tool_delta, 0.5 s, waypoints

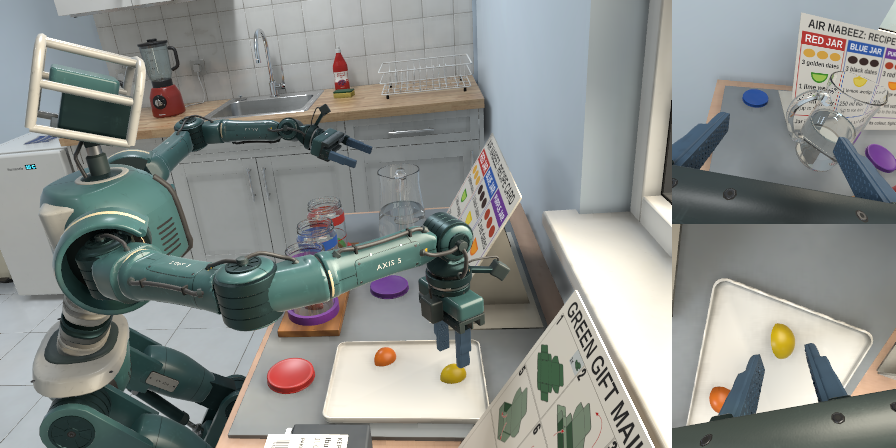R 122 569 749, 0 100 0, 43 0 -90, 44. L 12 420 1423, 86 36 -37, -39 0 -92, 110. Base. Camera 637, -5 39 92, 99 12 0

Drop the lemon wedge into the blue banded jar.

R500500541499500502500 B500500500
